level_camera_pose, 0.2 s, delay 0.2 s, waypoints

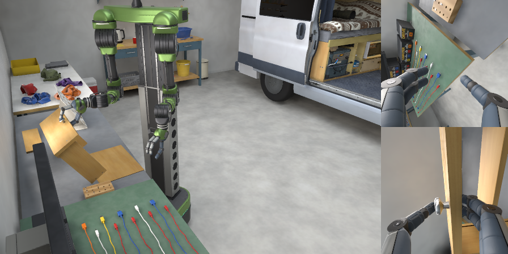R -714 699 1561, -69 57 -46, 47 82 31, 36, tips 0 -23 143, 12 31 147, -12 31 147. L -206 833 1412, -34 71 -62, 39 70 59, 61, tips 0 39 145, 12 -39 146, -12 -39 147. Base. Camera 1045, 0 43 90, 100 1 0
R321675640431557454547582531036t500500500i500500500m500500500 L449708603466571438539570559061t500500500i500500500m500500500 B500500500

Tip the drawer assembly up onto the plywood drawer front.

R322674641431556454547583531022t500537479i500458481m500459483 L449708603466571438539570559062i500499500m500499500 B500501500
